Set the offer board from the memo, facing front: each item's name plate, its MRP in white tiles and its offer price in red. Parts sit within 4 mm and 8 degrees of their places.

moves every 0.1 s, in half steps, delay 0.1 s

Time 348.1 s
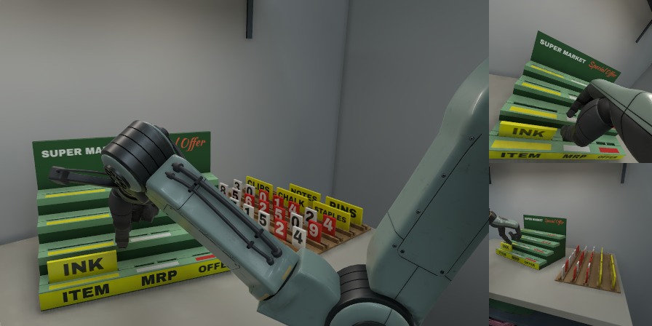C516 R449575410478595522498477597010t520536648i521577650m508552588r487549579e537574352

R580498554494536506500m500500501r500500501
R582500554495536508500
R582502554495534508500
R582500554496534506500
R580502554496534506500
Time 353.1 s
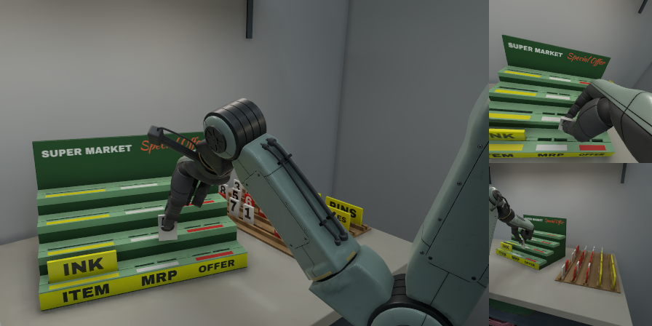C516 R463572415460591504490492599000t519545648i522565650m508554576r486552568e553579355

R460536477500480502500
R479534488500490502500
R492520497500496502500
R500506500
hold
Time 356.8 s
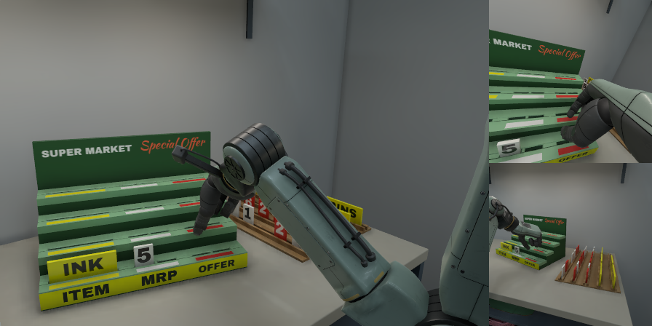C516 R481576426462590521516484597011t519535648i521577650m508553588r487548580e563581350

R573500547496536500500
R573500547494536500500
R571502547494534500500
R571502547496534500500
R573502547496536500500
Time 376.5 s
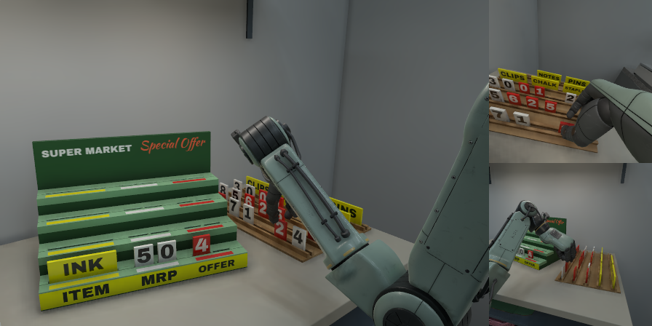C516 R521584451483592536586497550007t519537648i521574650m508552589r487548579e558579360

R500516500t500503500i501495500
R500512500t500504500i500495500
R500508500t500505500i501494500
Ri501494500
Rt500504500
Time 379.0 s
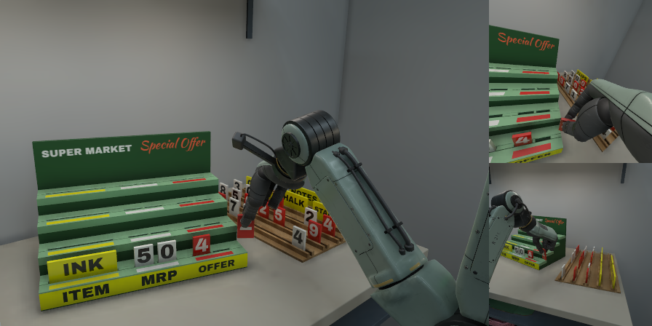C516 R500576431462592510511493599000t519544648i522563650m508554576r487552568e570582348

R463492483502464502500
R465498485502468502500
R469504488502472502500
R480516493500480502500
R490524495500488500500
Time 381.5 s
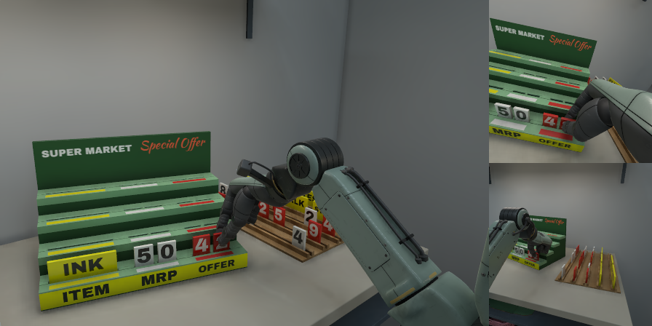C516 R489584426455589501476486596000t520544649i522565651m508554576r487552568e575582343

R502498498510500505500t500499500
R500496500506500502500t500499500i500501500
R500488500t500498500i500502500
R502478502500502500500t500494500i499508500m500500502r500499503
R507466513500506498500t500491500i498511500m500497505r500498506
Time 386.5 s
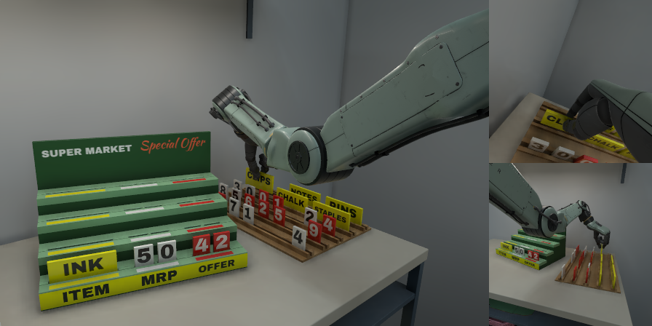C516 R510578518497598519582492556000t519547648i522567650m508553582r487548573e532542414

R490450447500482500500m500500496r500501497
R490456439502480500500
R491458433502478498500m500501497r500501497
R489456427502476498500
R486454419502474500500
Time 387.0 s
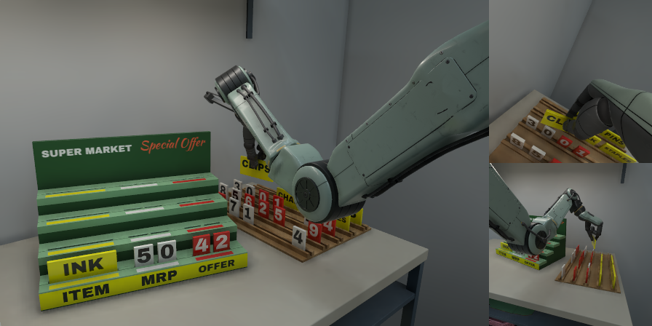C516 R507565501494598520570490571000t519547648i522567650m508554577r487550569e535554402

R482454413500474500500m500500499r500502499
R479454406500472498500
R471460404500470498500
R461466405500470498500
R448474408500470498500
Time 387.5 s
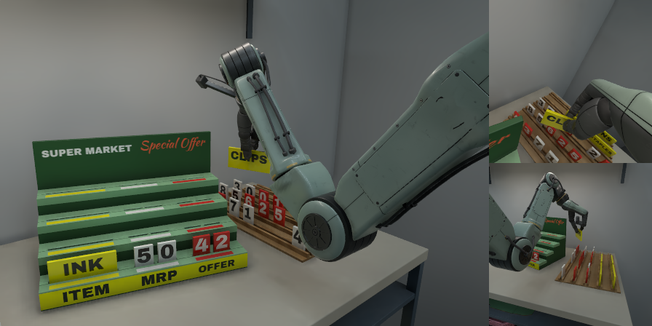C516 R501554478489597520550488586000t519547648i522567650m508554576r487552568e535562392

R440484412500470498500
R432492415498472500500
R428500419498472500500
R423504424498474498500
R419510426498474498500
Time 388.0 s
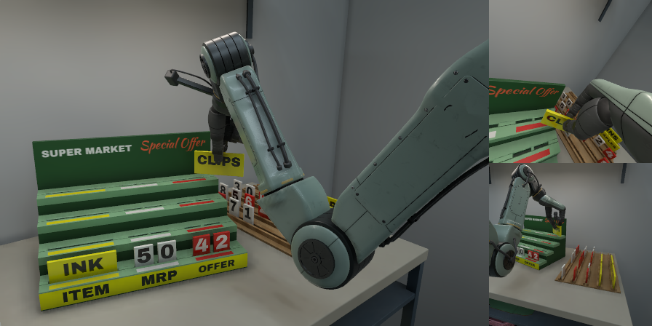C516 R484551454485597517525487596000t519547648i522567650m508554576r487552568e532566380

R417514428500476498500
R417518432500476498500
R414518436498478498500
R414520438498478498500
R412520440500478498500
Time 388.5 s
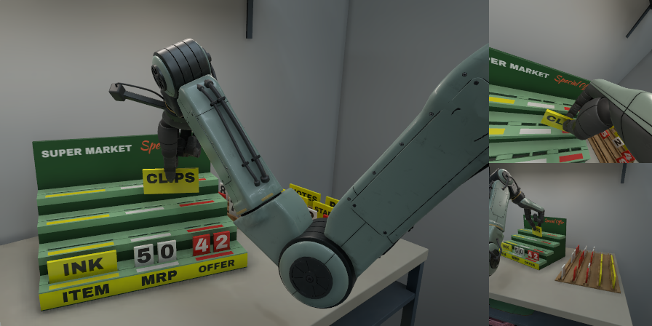C516 R460555434485598514503486599000t519547648i522567650m508554576r487552568e526566370

R412522442500478498500
R410522443500478498500
R410524445500480498500
R413530450502482498500
R423536454502482498500
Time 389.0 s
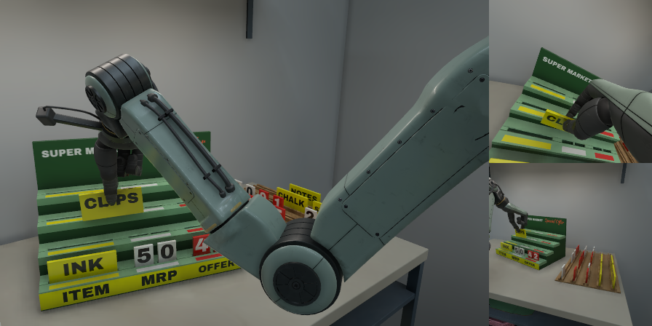C516 R435562418486598512483486598000t519547648i522567650m508554576r487552568e518563363

R446536470500486500500
R471532486
R490520495500498502500
hold
hold
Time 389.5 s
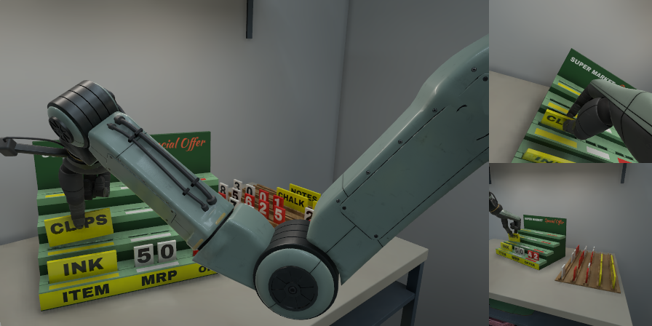C516 R425570412487598511475486596000t519547648i522567650m508554576r487552568e516562359

R500498500
hold
hold
R502500500502498500500
R502504496506498502500
R502508494
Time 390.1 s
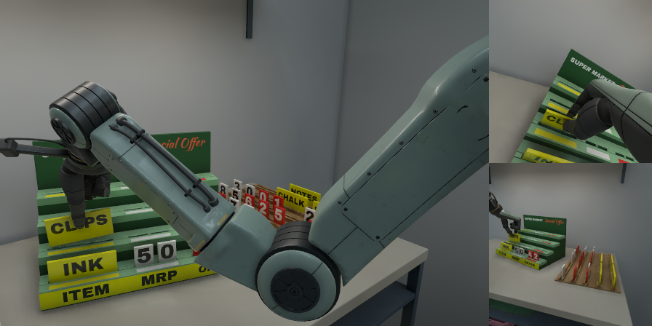C516 R425570412486598512474484595000t519547648i522567650m508554576r487552568e516563359

R502508496
R498508498
R494508498
R496508498
R500510500
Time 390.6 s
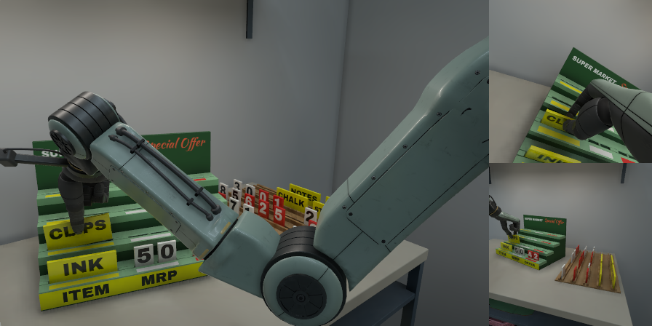C516 R425572411485598514475483595000t519547648i522567650m508554576r487552568e518564358

R502510500
R504510502
R504510502
R504506502
hold
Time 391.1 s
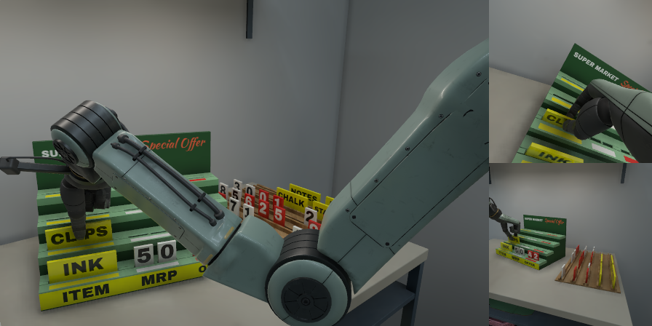C516 R425575412485598514475483595000t519547648i522567650m508554576r487552568e520565358

hold
R500500498508500503500t503513496i502488496
R502500498514500505500t501506498i501494498
R502500496516500507500t500499500i500500499
R502500496516500507500i500501500
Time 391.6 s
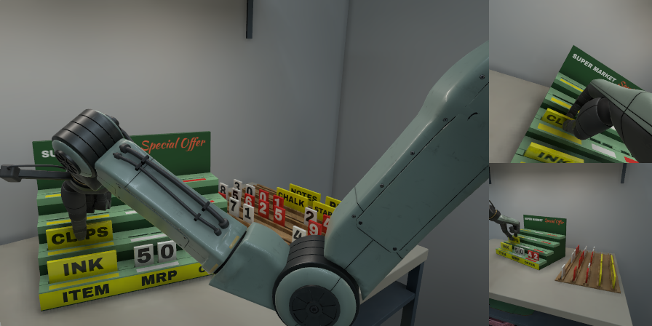C516 R426575412483596520475476594000t520547649i522567650m508554576r487552568e522567356

R502498498510500505500
R500496500506500502500t500500499i500501500
R498488500t500498500i500501500
R502478500t500493500i499505500m500500502r500499502
R516468507498504502500t500490500i498509500r500498506
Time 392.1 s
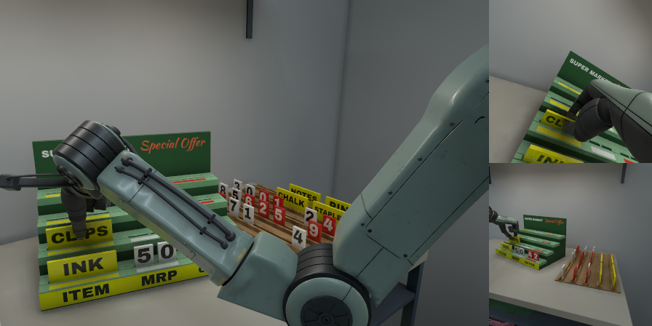C516 R425573411480594527476469592000t519544648i522570650m508554576r487552568e524568354

R533464518496512502500t500493500i499507500m500499508r500499506
R556472532494522504500i499503500m500499505r500499507
R575484543492530505500m500497506r500499506
R585494552492534505500i500499500m500498505r500498505
R586498554492536505500
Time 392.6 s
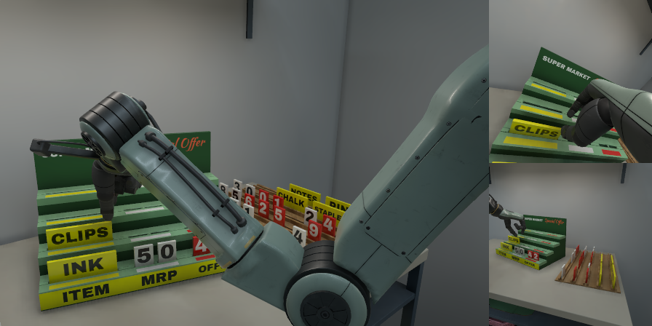C516 R440566419480595525495473596009t519536648i521577650m508551584r487549578e525569357

R586500554491536507500
R584498556493536508500m500501502
R584498558495534508500
R584498558495534508500
R582498558495536508500m500501501
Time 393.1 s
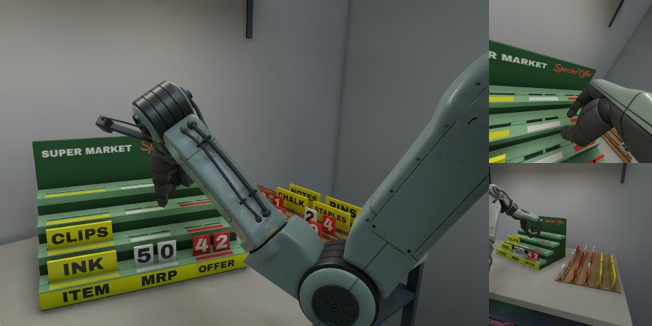C516 R465566436481595525531482593009t519536648i521577650m508551588r487548579e532571364

R580498558495536508500
R578500560495536508500
R578502560497536508500
R574506561499536510500
R568512561499534510500
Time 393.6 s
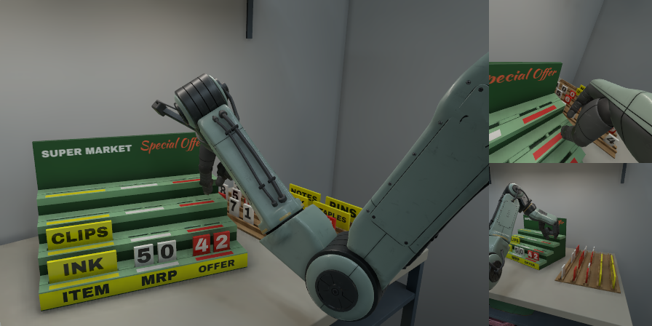C516 R485566451481594528560489579010t519536648i521577650m508552589r487548579e536571370

R560522560499534508500
R554532560501536508500
R548544558503534508500
R540552551503528508500
R526548534502520506500
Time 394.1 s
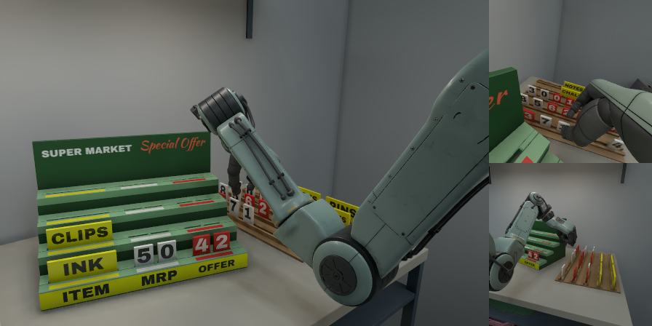C516 R501574468482592534583495556010t519536648i521577650m508552589r487548579e540570377

R511538517500510502500
R502522504
hold
R500500498502500500500
hold
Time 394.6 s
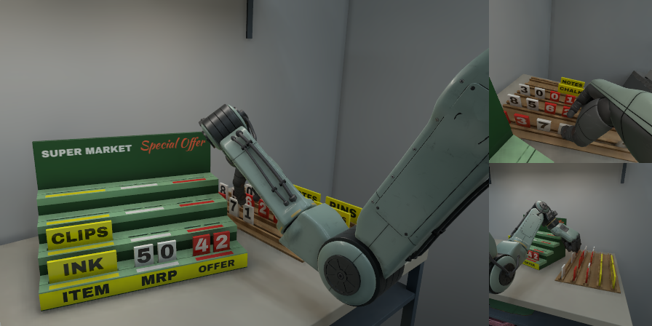C516 R503581472483592536586497550010t519536648i521577650m508552589r487548579e542571377

hold
hold
hold
hold
hold
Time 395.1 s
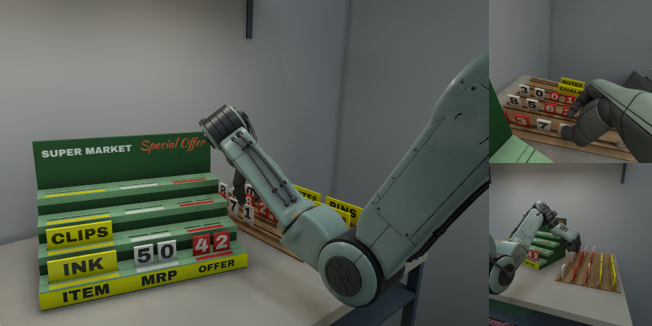C516 R503581472483592536586496550010t519536648i521577650m508552589r487548579e542571377

hold
hold
hold
R500510502t500501500i500499500
R500518502498500500500t500504500i500495500
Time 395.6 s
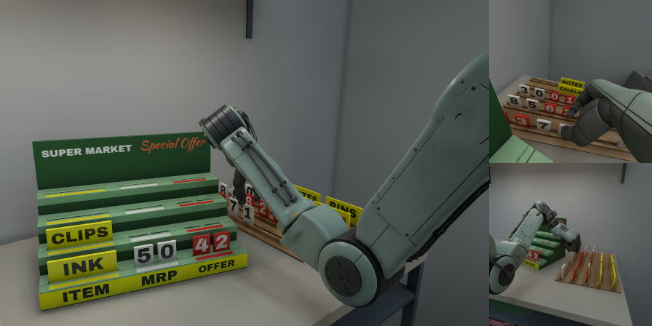C516 R503582472483591536586496550010t519536648i521576650m508552589r487548579e542571377

R500522500t500504500
R500520500t500504500i501495500
R500518500t500504500i501495500
R502514500500502502500t500504500i501495500
R502508500t500504500i500495500
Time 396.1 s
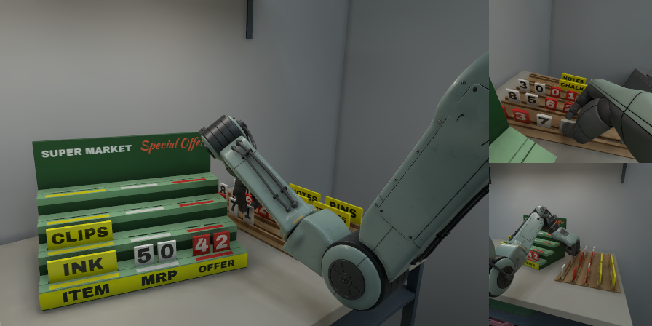C516 R503587472483592536586497550000t519541649i522569650m508552589r487548579e543572376

R500504500500500500500t500504500i500495500
Rt500504500i501495500
Rt500504499i501495498
Rt501509496i502489495m500500497r500500497
R500498500t502515494i503485493m500500496r500500496
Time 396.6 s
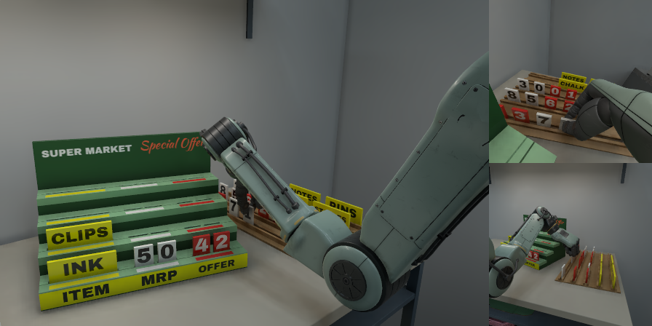C516 R503588472482592536587497550000t519544649i522565651m508552589r487548579e543572376

R500482498500498500500i502486494m500500496
R496462494500494500500i502486495m500500496r500500497
R489440483500484498500m500500496r500500497
R482424471502474498500m500500496r500500497
R477422462502468500500t502513496m500500496r500501497
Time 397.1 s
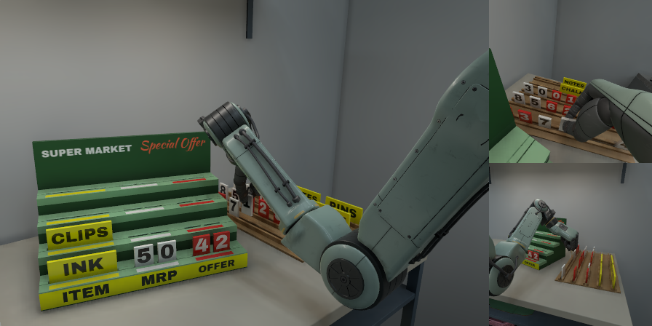C516 R501578469480592534582496557000t520545648i522565650m508552582r487548573e542571376

R473430460500466498500m500500496r500501497
R467440458502464498500
R463448455502464500500m500501498r500501497
R457460453500464500500
R451472450500462500500m500501498r500501498
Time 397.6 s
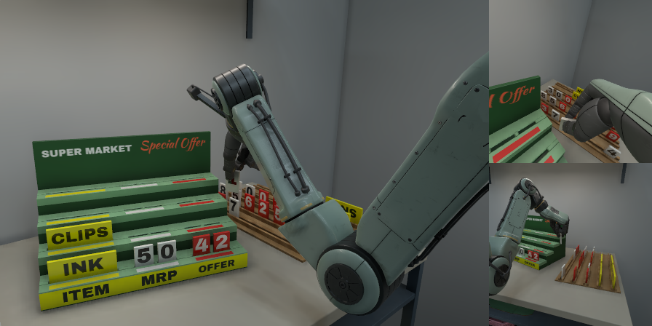C516 R492560457470591527558494581000t519545648i522564650m508553577r487550569e541572374

R445486450502462500500
R442496448502464500500m500501499r500502499
R438504447500464500500
R436508447500464502500
R435512449500462502500
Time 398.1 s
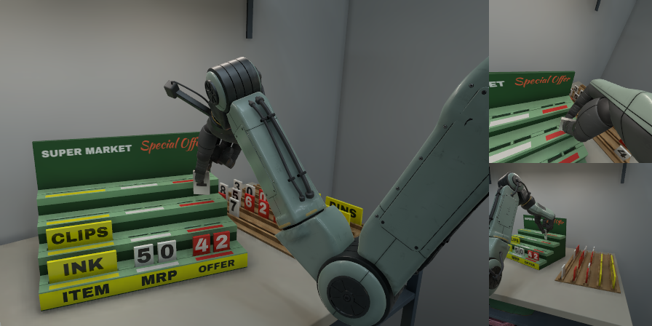C516 R475558442463592517526493596000t519545648i522564650m508554576r487552567e540573369

R435514451500462500500
R435516453502464502500
R433520455502464502500
R435528459500464502500
R440532464500468502500
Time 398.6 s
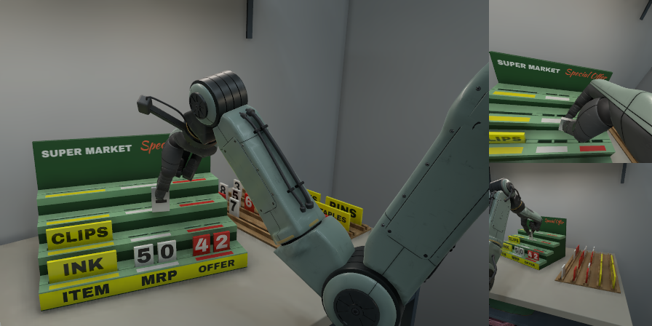C516 R457563428460591504491492599000t519545648i522564650m508554576r487552567e540574365

R460536477500478502500
R479536488500488502500
R492522495
hold
hold
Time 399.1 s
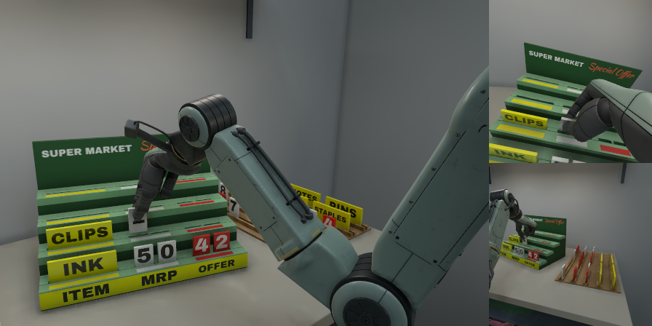C516 R449570423459591498477491597000t519545648i522564650m508554576r487552567e543575362

hold
R502506500
R502510500
R500510500502502498500
R500510500
R500512498500500500500
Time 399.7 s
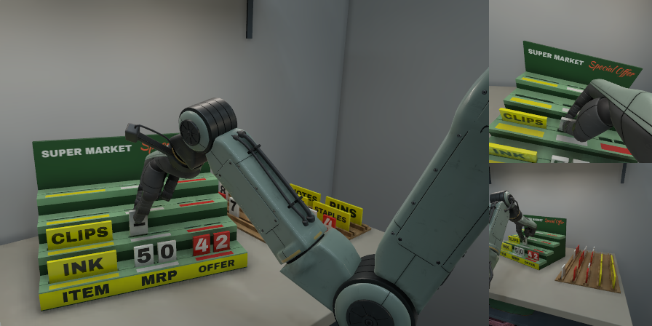C516 R449572423459591499478491597000t519545648i522564650m508554576r487552567e543576361

R500512500
R500512502
R500510502
R500508500
hold
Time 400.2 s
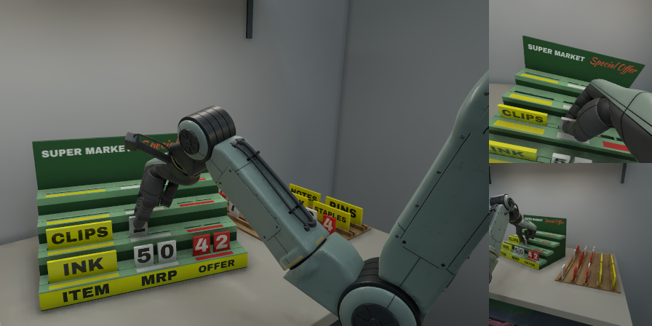C516 R449575423459591499478491597000t520545648i522564650m508554576r487552567e545576361

hold
R500500498506500502500t503512496i502487495
R502500498514500505500t501506498i501494498
R502500498516500507500t500499500i500501500
R502498496514500507500
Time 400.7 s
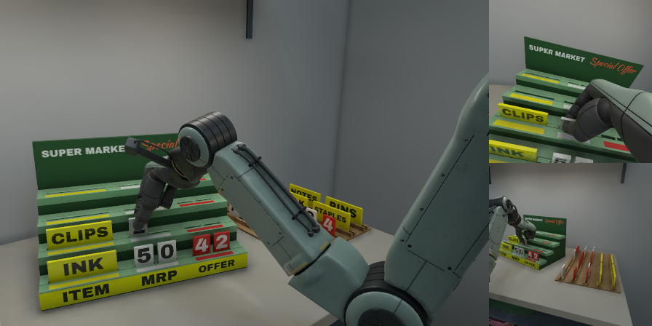C516 R449576423458591504478486596000t520545648i522565650m508554576r487552567e547577359

R502498498510500505500t500499500
R500496500506500502500t500499500i500500499
R500488500t500498500i500502500
R502478502t500494500i499507500m500499502r500499502
R511464513498506500500t500491500i498511500m500500502r500498506
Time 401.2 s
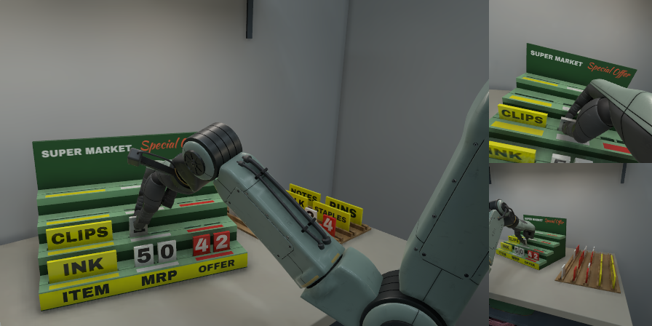C516 R449574423454588511479478595000t519542648i522567650m508554576r487552567e551578356

R526456528496514498500t500494500i499508500m500499508r500499506
R547458549492522495500t500498500m500499505r500499506
R563468567490530495500m499499508r500499506
R571472577490534495500m499500506r500498505
R568476581488536495500m500500506r500499504
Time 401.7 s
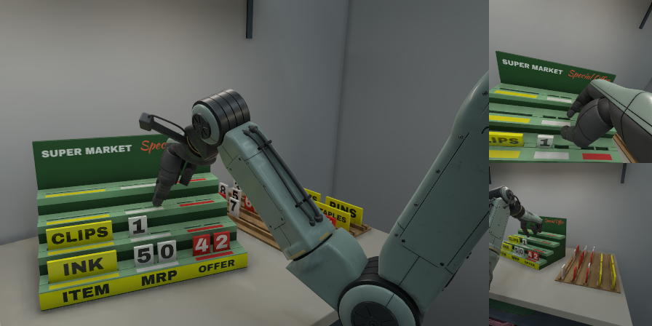C516 R459564433458590513494483598011t519535648i521577650m508552583r487550576e545576362

R568478583488536495500
R566482585488534495500
R562488589488534495500
R558494592488536497500
R551500596488536497500
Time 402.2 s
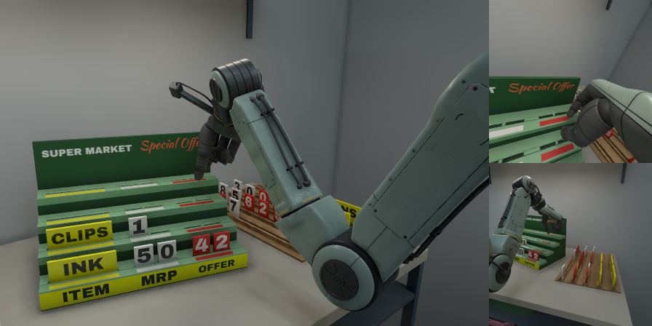C516 R478559457466593515526494596010t519535648i521577650m508552589r487549580e539570377

R545508599488536499500
R537518601490536499500
R531526600490536499500
R523534598490534501500
R517538595492532503500
